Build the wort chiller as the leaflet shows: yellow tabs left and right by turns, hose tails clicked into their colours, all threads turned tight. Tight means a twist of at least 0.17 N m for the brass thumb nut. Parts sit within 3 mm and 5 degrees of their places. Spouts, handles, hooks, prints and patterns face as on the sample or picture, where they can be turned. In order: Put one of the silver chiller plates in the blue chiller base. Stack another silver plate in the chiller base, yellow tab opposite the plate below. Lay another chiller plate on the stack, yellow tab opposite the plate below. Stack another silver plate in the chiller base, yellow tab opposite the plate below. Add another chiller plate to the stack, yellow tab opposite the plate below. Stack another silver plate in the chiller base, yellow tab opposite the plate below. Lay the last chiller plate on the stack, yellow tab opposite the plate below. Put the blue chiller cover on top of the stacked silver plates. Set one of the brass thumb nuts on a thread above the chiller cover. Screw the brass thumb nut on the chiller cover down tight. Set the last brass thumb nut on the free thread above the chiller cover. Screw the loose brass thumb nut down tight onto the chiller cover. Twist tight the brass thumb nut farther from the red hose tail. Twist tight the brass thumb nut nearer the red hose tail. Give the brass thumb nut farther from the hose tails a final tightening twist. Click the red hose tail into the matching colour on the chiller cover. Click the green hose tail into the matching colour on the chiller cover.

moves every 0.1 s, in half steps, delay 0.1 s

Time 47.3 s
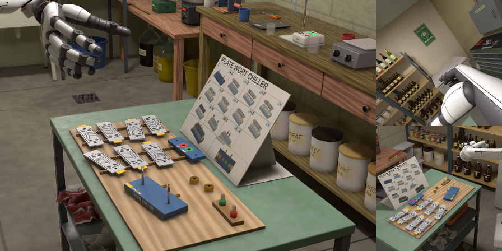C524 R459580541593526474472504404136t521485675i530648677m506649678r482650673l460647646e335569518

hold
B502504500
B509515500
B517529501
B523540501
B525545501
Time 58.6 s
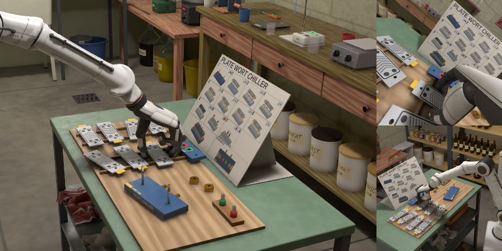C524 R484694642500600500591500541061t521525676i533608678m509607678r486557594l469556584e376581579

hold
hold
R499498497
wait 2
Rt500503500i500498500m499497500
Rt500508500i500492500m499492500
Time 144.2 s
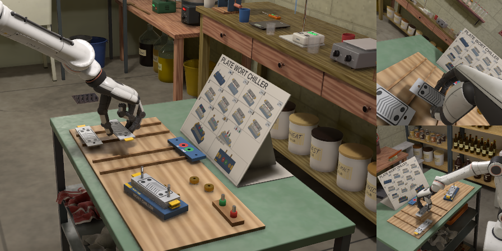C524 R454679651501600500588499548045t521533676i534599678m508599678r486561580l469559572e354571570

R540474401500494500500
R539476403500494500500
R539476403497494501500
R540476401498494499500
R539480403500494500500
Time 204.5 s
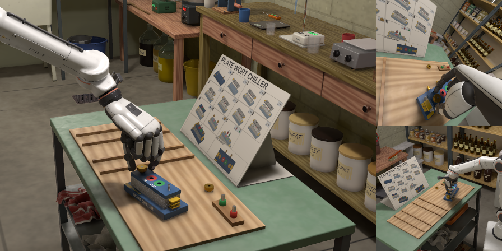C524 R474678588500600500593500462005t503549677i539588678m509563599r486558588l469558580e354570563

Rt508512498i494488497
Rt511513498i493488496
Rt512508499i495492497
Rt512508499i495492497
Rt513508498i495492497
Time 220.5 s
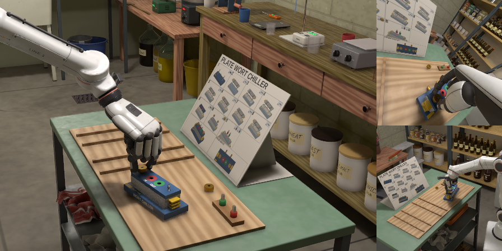C524 R474678588500600500593500462000t506553677i537583678m509563599r486558588l469558580e354570564

Rt513508497i494492496
Rt514509497i493492496
Rt514510496i492491496
Rt514512496i493490496
Rt513513496i495488496
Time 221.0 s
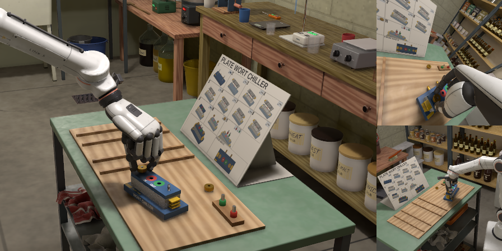C524 R474678588500600500593500462007t514547677i528588678m509563599r486558588l469558580e354570564

Ri497487497
Rt504500500i497501500
Rt502497500i499504500
Rt500496499i500504499
Rt495498499i505502499
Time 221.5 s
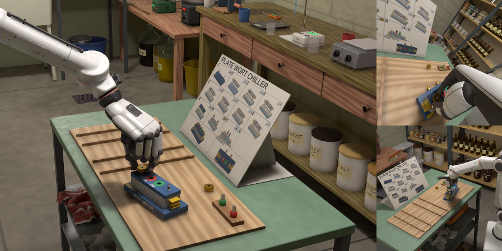C524 R474678588500600500593500462013t521543677i522593678m509563599r486558588l469558580e354570564

Rt487502500i511499500
Rt483507500i516494500
Rt486509500i514492500
Rt495510500i506491500
Rt504511499i498489498
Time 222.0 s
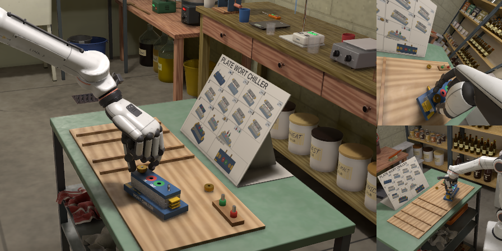C524 R474678588500600500593500462004t502550677i541587678m509563599r486558588l469558580e354570564

Rt510513498i493487497
Rt512509499
Ri495492497
Rt512508499i495492497
Rt513508498i494492497
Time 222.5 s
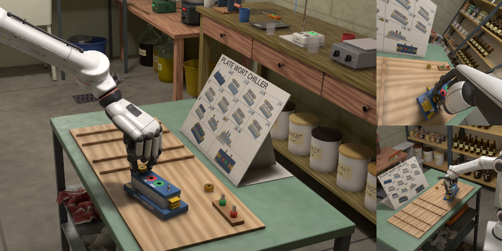C524 R474678588500600500593500462000t506552677i536583678m509563599r486558588l469558580e354570564

Rt514509497i493492496
Rt515510496i493492496
Rt515512496i493490496
Rt514513496i494489496
Ri495488496
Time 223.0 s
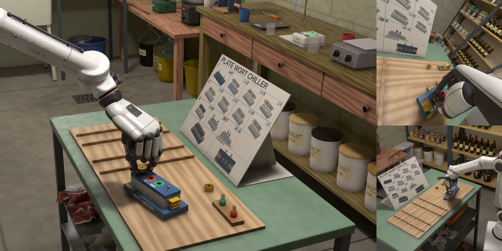C524 R474678588500600500593500462008t517547677i526589678m509563599r486558588l469558580e354570564

Rt505500500i496501500
Rt502498499i498503500
Rt501496499i499505500
Rt498497500i502503500
R498500499t491500500i509501500
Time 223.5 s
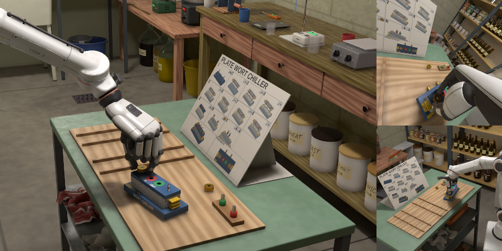C524 R474678588500600500593500462014t520543676i522594678m509563599r486558588l469558580e354570564

Rt485505500i515496500
Rt484509500i516492500
Rt490510500i509491500
Rt500511499i500490498
Rt509513498i495488497
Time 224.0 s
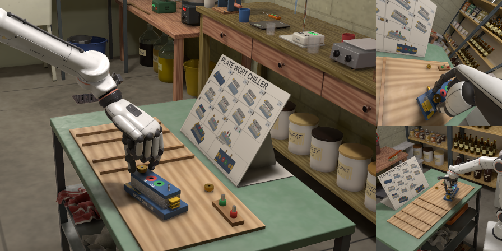C524 R474678588500600500593500462000t502553677i540584678m509563599r486558588l469558580e354570564

Rt511513498i494487496
Rt512508500i495491498
Rt512508499i494492497
Rt513508498i494492497
Rt514508497i493492496
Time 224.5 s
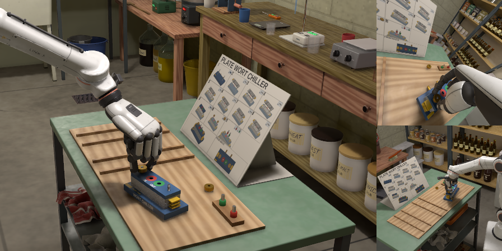C524 R474678588500600500593500462000t505553677i536583678m509563599r486558588l469558580e354570564

Rt516508497i493492496
Rt517510497i493491496
Rt515512496i493489496
Rt513514496i495488496
hold
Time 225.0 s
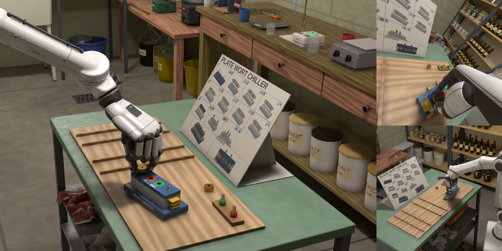C524 R474678588500600500593500462008t517547677i524589678m509563599r486558588l469558580e354570564

Rt504499500i498502500
Rt503496499i499505500
Rt501496500i500505500
Rt494498500i506502500
Rt487503500i513498500
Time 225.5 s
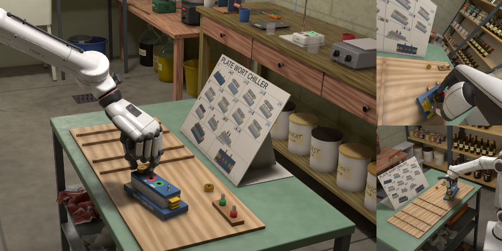C524 R474678588500600500593500462014t520543676i523594678m509563599r486558588l469558580e354570564

Rt483508500i516493500
Rt488510500i512491500
Rt496510499i504491499
Rt506512499i497489498
Rt510513498i493487496
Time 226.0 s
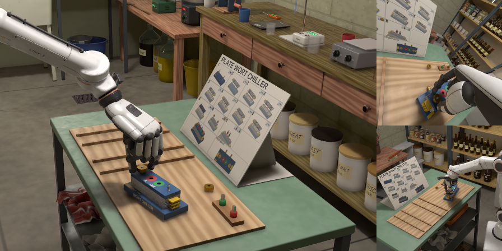C524 R474678588500600500593500462000t503554676i539582677m509563599r486558588l469558580e354570564

Rt512508500i494491498
Rt512508499i495492497
Ri495492497
Rt513508497i494492496
Rt515508497i493492496
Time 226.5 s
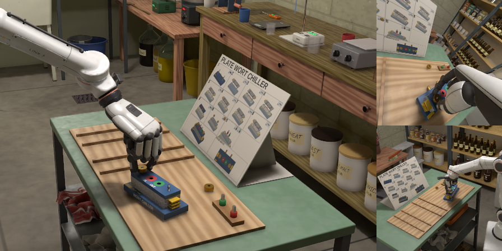C524 R474678588500600500593500462000t505553677i536583678m509563599r486558588l469558580e354570564

Rt517509497i493492496
Rt518509497i493491496
Rt516512496i494489496
Rt514513496i495488496
Rt507499500i496501500
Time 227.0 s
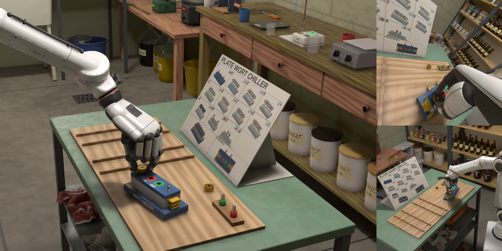C524 R474678588500600500593500462008t515547676i525589678m509563599r486558588l469558580e354570564

Rt506497500i498504500
Rt504496500i499505500
Rt498498500i504503500
Rt489501500i510500500
Rt484506500i516495500
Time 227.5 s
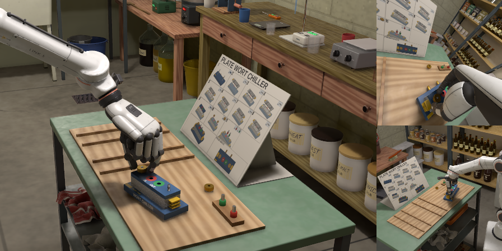C524 R474678588500600500593500462014t516543677i527594678m509563599r486558588l469558580e354570564

Rt484509500i514492500
Rt492510500i507491500
Rt502511499i499489498
Rt510513498i494487497
Rt511512498i494488496
